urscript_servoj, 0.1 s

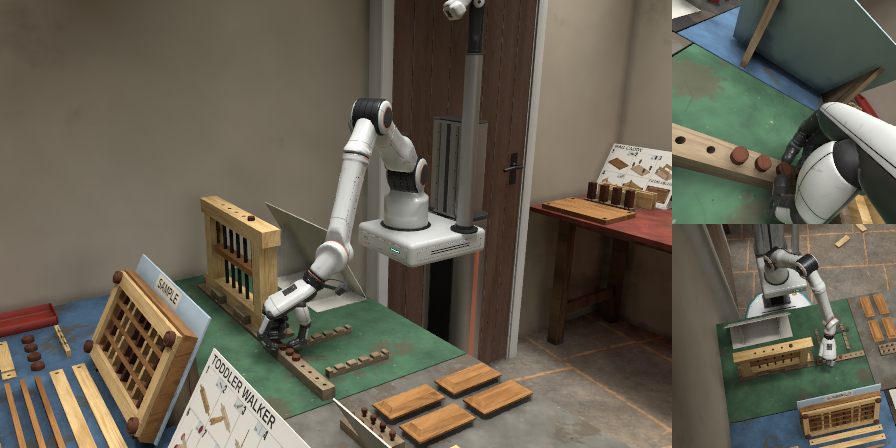R joints -29 46 106 88 -32 -35, 659 231 788, 8 -2 -100, 96 -26 8, 7, tips 24 45 154, 25 85 157, 9 62 105, -14 57 94, -30 55 85. Torso joints 577. Base. Camera 1351 1583 1595, -52 -81 -29, -84 54 0
servoj([-0.5097, 0.8080, 1.8503, 1.5430, -0.5661, -0.6029])
rq_move(242)
set_thumb([0.024, 0.045, 0.154])
set_index([0.025, 0.085, 0.157])
set_middle([0.009, 0.062, 0.105])
set_ring([-0.014, 0.057, 0.094])
set_little([-0.030, 0.055, 0.085])
set_torso([0.577])
set_base([0.000, 0.000, 0.0000])

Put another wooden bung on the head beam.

servoj([-0.5103, 0.8041, 1.8511, 1.5493, -0.5677, -0.6083])
rq_move(246)
set_thumb([0.024, 0.047, 0.153])
set_index([0.025, 0.082, 0.155])
set_middle([0.009, 0.062, 0.101])
set_ring([-0.014, 0.057, 0.090])
set_little([-0.029, 0.055, 0.081])
